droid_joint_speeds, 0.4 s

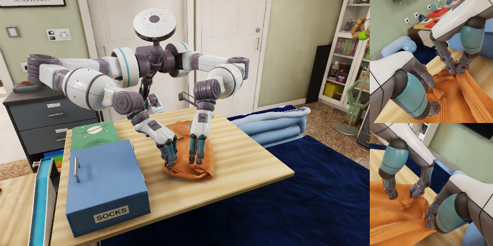R joints -27 122 59 98 81 -35 34, 878 -305 916, 16 12 -98, 95 24 19, 0, tips 20 46 154, 29 64 155, 6 66 155. L joints 129 13 -89 76 74 -52 39, 891 -211 911, 1 -18 -98, -84 54 -10, 36, tips 21 -30 153, 30 -86 155, 6 -86 155. Torso joints 269. Base. Camera 1467 -595 1407, -76 46 -46, 53 85 -2

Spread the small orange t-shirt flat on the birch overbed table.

[0.00, 0.00, 0.00, 0.00, 0.00, 0.00, 0.00, 1.00, 0.000, 0.000, 0.000, 0.000, 0.000, 0.000, 0.000, 0.000, 0.000, -0.03, -0.07, -0.05, -0.10, 0.05, 0.02, -0.03, 0.70, 0.000, 0.000, 0.000, 0.000, 0.000, 0.000, 0.000, 0.000, 0.000, -0.001, 0.000, 0.000, 0.000]
